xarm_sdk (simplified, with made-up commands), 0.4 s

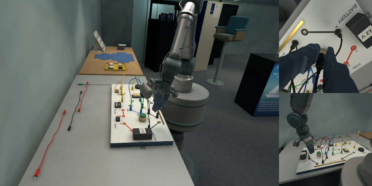R 165 392 147, 20 0 -98, 66 74 13, 12. Base. Camera 105 1207 629, 17 -88 -44, -97 -22 7
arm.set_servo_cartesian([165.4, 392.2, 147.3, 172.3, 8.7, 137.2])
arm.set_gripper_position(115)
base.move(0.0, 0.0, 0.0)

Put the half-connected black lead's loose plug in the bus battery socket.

arm.set_servo_cartesian([128.8, 358.0, 80.1, 176.2, 21.1, 151.0])
arm.set_gripper_position(78)
base.move(-0.1, 0.1, 0.0)
